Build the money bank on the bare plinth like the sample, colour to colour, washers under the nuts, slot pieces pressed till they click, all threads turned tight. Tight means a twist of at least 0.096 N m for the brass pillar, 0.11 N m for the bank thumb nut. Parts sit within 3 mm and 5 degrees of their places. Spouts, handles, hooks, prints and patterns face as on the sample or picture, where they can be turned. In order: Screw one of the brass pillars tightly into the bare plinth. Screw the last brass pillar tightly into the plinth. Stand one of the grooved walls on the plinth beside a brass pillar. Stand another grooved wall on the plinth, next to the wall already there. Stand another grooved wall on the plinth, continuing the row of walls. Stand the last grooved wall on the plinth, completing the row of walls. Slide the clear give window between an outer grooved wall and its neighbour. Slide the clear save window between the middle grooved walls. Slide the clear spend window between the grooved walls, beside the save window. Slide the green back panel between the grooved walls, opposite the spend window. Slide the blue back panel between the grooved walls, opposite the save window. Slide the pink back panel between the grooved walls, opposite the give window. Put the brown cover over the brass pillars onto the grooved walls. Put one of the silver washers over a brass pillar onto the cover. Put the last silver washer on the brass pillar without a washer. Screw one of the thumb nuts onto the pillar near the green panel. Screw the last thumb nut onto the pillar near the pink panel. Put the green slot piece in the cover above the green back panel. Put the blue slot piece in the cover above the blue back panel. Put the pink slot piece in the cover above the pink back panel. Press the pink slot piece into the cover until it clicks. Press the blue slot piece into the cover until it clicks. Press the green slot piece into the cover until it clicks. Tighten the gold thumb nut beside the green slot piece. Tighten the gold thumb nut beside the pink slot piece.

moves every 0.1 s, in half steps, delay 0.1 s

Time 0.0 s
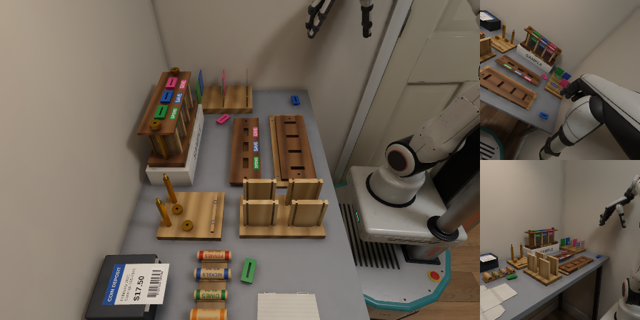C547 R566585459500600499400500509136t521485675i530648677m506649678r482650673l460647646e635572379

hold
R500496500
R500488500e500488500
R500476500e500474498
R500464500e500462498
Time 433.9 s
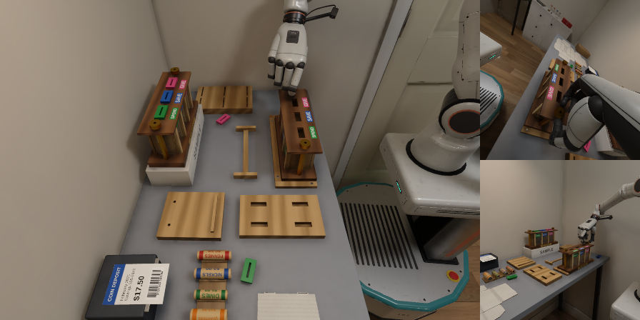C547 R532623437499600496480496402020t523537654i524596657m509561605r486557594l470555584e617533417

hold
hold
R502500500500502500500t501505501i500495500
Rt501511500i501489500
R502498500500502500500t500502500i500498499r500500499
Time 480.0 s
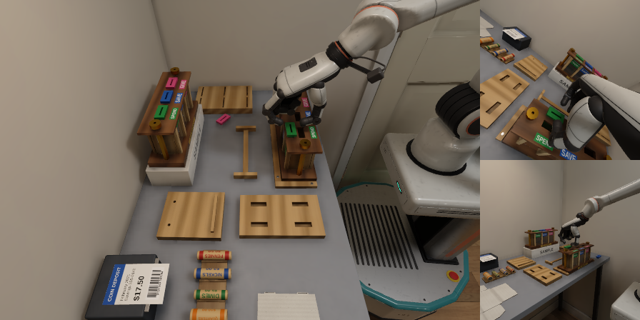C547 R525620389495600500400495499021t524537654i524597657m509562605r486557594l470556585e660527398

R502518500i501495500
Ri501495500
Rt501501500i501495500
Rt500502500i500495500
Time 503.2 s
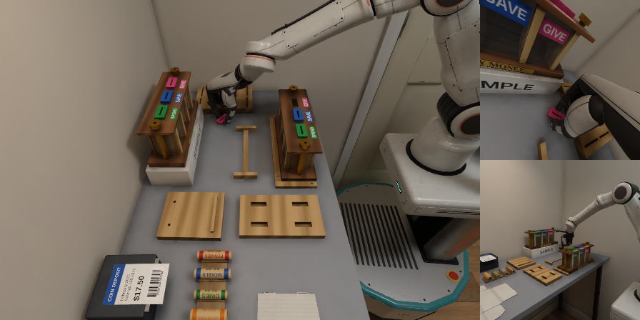C547 R474651441498600502421497561009t521544676i524589678m507562605r486557594l470555584e597541407

R502476500t501514496i501487496r500500496
R502466500t501514496m501500495r500500496l501501496
R502462500i500488496m501500496r500500496l501501496
R502468500m501500496r500501496
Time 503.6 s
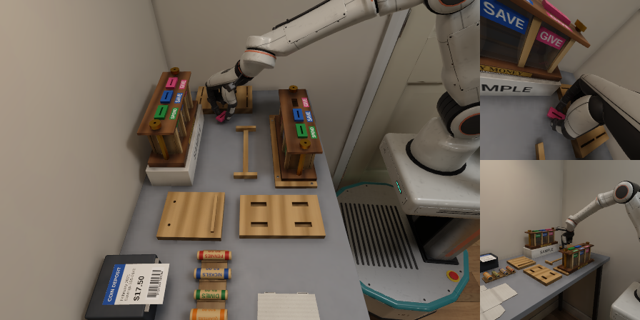C547 R474645441498600502421497561007t521546676i523587677m508562599r486557588l470556579e599540407

R502480500m500500496r500501496l500501497
Rm500500496r500501496l500501497
Rm500500496r499501496l500501497
Rm500500496r499501497l500501497
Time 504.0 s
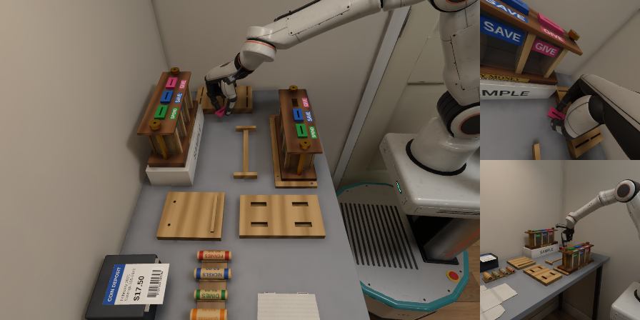C547 R474642441498600502421497561007t521546676i522587677m509562594r486558583l470558575e600539407

hold
R502488500500498500500m500501497r500502498l500501499
R506468498500492500500
R520446495498486500500
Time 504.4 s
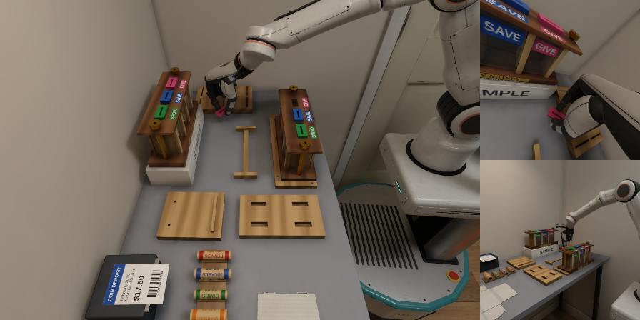C547 R474641441498600502420497560008t521546676i522587677m509563590r486559580l469559573e601538406

R541432489498480500500i502487497r499502499
R561430480498476500500
R578438475498474498500
R588452474498472498500
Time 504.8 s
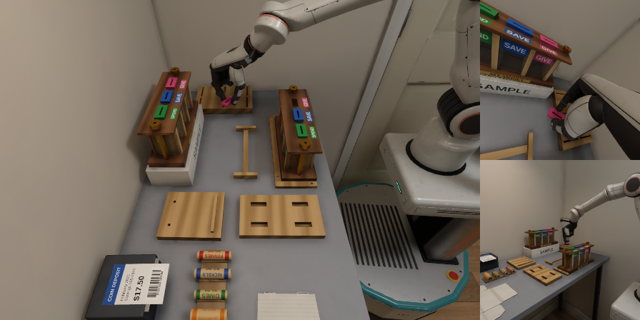C547 R484627438497600501412497547008t521546676i522588678m509563589r485561579l469559572e617531405

R592460470496472498500
R594464470496474496500
R594468470496474496500
R594470468496472496500
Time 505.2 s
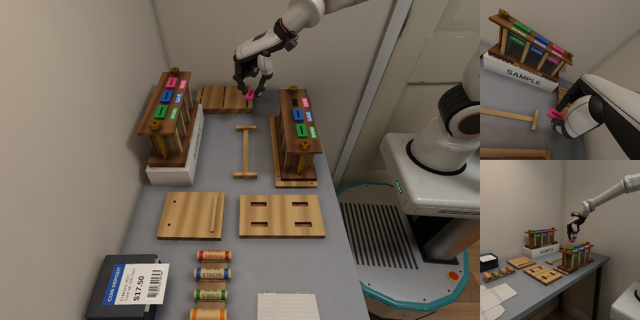C547 R504618432498600500404498528008t521546676i522588678m509563589r485561579l469559572e638526400

R596468468496472496500t500513497m500501500
R594474468496474496500
R588488472496474494500
R572506477496478494500
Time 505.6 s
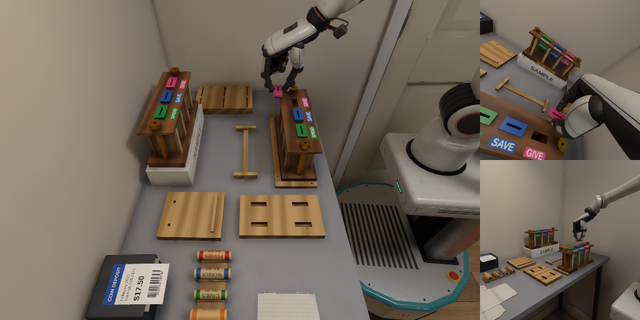C547 R527612425499600499400499505008t520546676i522588678m509564589r485561579l469559572e656527394

R543522487496486496500
R520526495
R506514498498498496500
hold
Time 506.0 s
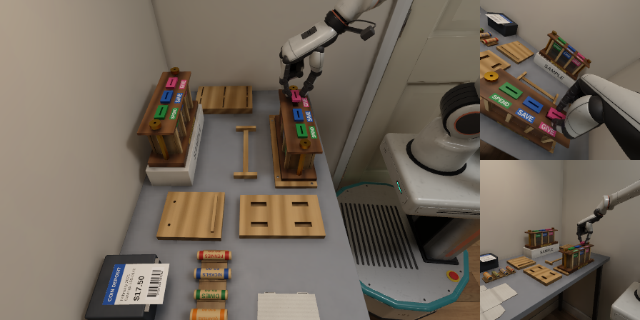C547 R533616423500600498400500499008t520546676i522587678m509564589r485561579l469559572e660527392

hold
hold
hold
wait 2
R500500500
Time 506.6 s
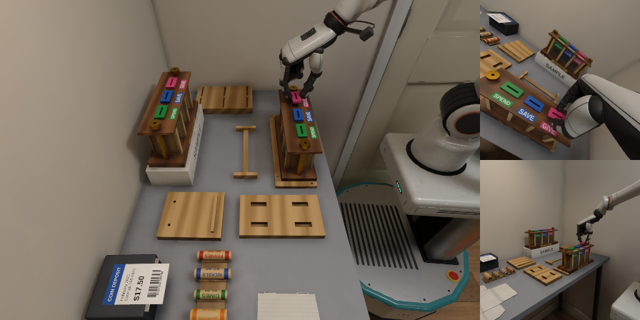C547 R533616422501600498400501499008t520546676i522587678m509564589r485561579l469559572e659527393

hold
hold
R500500502
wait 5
R502502500500504504500
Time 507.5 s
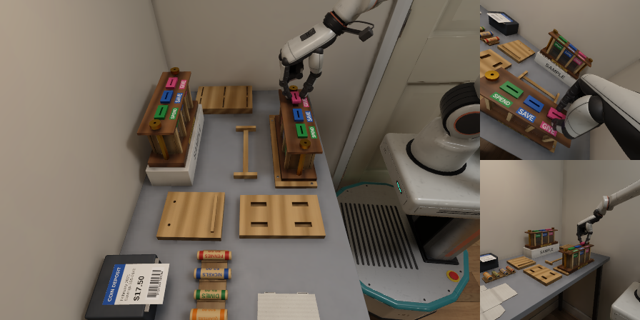C547 R533616423501600498400501499008t520546676i522587678m509564589r485561579l469559572e659527393

R502504498498508506500
hold
R502500500
hold
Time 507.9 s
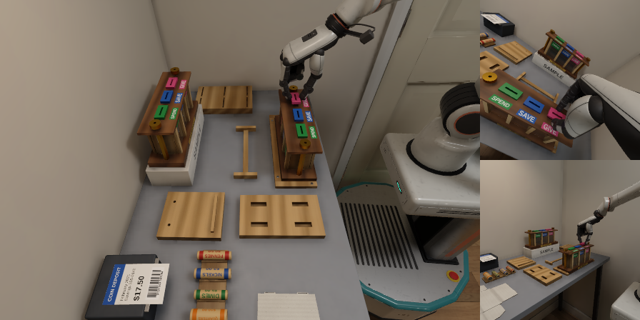C547 R533617422499600497400499502008t520546676i522587678m509564589r485561579l469559572e660527392

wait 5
R500502500
R500504500
R500508500
R502512500
hold
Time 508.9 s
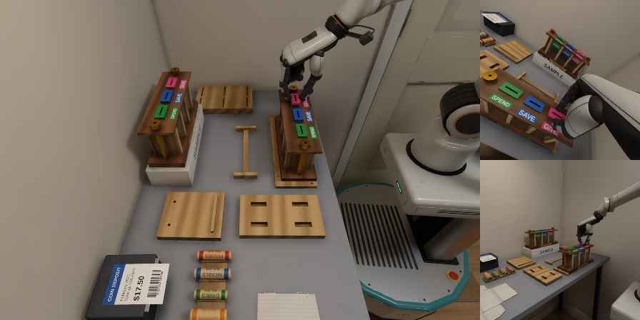C547 R533618422499600497400499502008t520546676i522587678m509564589r485561579l469559572e660527392

R500502502
hold
hold
hold
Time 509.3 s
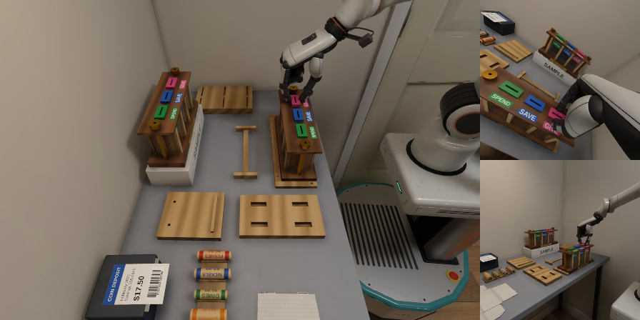C547 R533619422499600497400499502008t520546676i522587678m509564589r485561579l469559572e660527392

Rt500507498i501493498
R500498500t499500500i500499500
Rt500499500i500501500
Rt500499500i500502500
Rt501498500i500502500
Rt500498500i499502500
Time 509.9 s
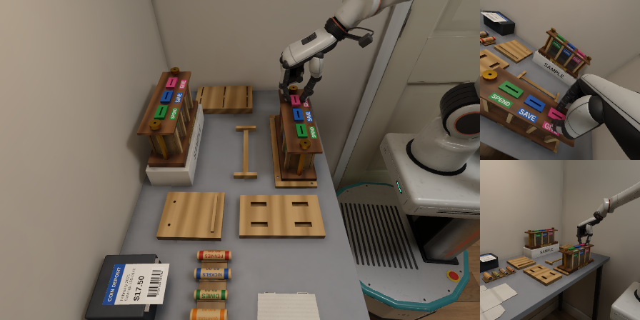C547 R533619422499600497400499502011t520544677i522590678m509564589r485561579l469559572e660527392

Rt501494500i500505500m500497504r500497504l501498503
R502498500i500504500m500499505r501496505l501496505
R502488500i500503500m500499511r500498508l500499506
R500476500m500501507r500499506l501499504
